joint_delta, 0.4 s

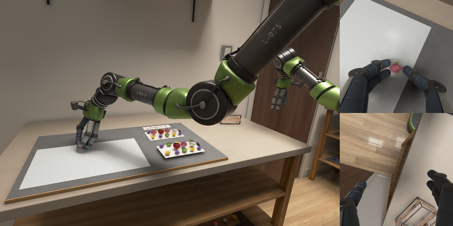R joints -5 16 106 -38 -103 -125, 559 -247 124, -1 0 -100, -42 91 0, 123, tips 0 -71 145, 12 70 146, -12 70 146. L joints 35 29 68 -17 -53 163, 553 664 36, -22 41 -88, 91 41 -4, 24, tips 0 22 146, 12 -20 147, -12 -19 147. Torso joints 627. Base. Camera -140 607 337, 90 -35 -28, -35 -94 4

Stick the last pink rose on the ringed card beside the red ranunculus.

R500500500500500500501t500500500i500501500m500501500 L501501502501497498480t500495500i500504500m500506500 B500500500
